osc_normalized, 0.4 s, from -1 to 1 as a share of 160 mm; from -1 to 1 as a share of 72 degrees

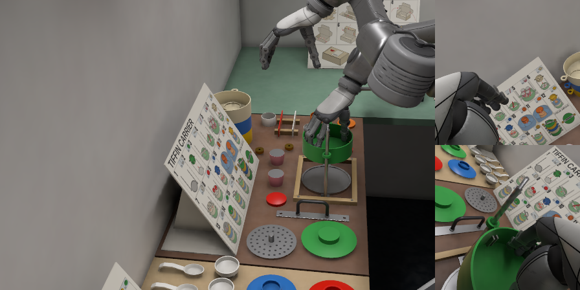R 545 3 132, 0 0 -100, 77 63 0, 91, tips 11 5 137, 25 112 135, 6 111 136, -11 113 131. L 650 63 396, 0 0 -100, -100 0 0, 104, tips 9 10 133, 25 -112 135, 6 -113 135, -11 -113 131. Base. Camera 539 1319 950, 21 -82 -53, -98 -20 -7

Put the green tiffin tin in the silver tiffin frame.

[0.002, 0.001, -0.429, 0.000, 0.000, 0.000, -1.00, 0.000, 0.000, 0.000, 0.000, 0.000, 0.000, 0.000, 0.000, 0.000, 0.000, 0.000, 0.000, 0.000, 0.000, 0.000, 0.000, 0.000, 0.000, -1.00, 0.000, 0.000, 0.000, 0.000, 0.000, 0.000, 0.000, 0.000, 0.000, 0.000, 0.000, 0.000, 0.000, 0.000, 0.000]
